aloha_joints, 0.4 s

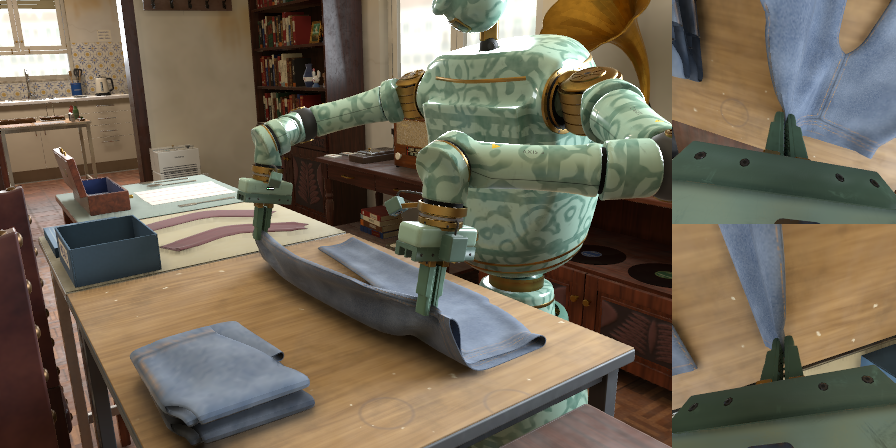R joints 82 51 -77 106 99 -101 -4, 543 -249 79, 20 0 -98, 98 0 20, 4. L joints 80 59 -72 109 102 -102 -10, 526 298 93, 20 0 -98, -98 0 -20, 4. Torso joints 236. Base. Camera 1045 917 443, -50 -83 -27, -85 52 -4
[1.404, 1.028, -1.265, 1.906, 1.784, -1.781, -0.172, 0.03, 1.436, 0.883, -1.336, 1.848, 1.731, -1.769, -0.076, 0.04, 0.236, 0.000, 0.000, 0.000]

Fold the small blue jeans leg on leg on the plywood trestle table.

[1.403, 1.032, -1.264, 1.908, 1.782, -1.780, -0.173, 0.00, 1.433, 0.885, -1.336, 1.848, 1.727, -1.766, -0.078, 0.00, 0.236, 0.000, 0.000, 0.000]
